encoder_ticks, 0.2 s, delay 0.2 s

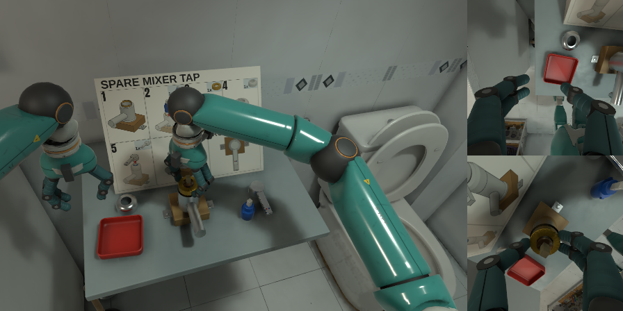R joints 131 32 -73 67 101 -100 -152, 559 31 953, 1 -1 -100, -79 -61 0, 41, tips 0 -31 145, 12 28 146, -12 27 146. L joints 150 75 -104 90 -62 94 -49, 535 253 1008, 0 1 -100, -1 -100 -1, 49, tips 0 33 145, 12 -32 146, -12 -33 146. Torso joints 349. Camera 77 139 1583, 63 -28 -73, -32 -94 9
3543,2413,1212,2810,3194,915,313,41,0,-31,145,12,28,146,-12,27,146,3753,2906,870,3075,1338,3112,1493,49,0,33,145,12,-32,146,-12,-33,146,349

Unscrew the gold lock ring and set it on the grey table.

3540,2413,1212,2812,3192,916,268,52,0,-37,145,12,33,146,-12,35,146,3751,2906,869,3076,1338,3110,1493,49,0,34,145,12,-32,146,-12,-32,146,349
